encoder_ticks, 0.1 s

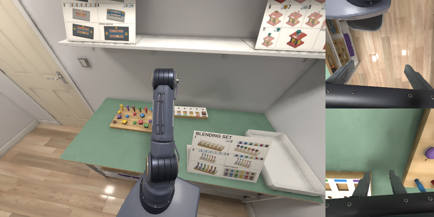R joints 58 29 -17 97 7 25 -13, 216 -651 897, 8 -18 -98, 91 42 0, 41. L joints -7 -8 7 127 -20 67 23, 278 208 1109, 0 0 -100, 0 100 0, 110. Torso joints 590. Base. Head -67 46. Camera 3 -76 1606, 27 -64 -72, -92 -39 0
2712,2382,1858,3149,2132,2329,1905,41,1965,1956,2126,3496,1819,2812,2310,110,590,0,0,2048,1285,2568

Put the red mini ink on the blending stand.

2590,2393,1809,3166,2099,2329,2000,41,1965,1956,2126,3496,1820,2812,2309,110,590,0,0,2048,1286,2567
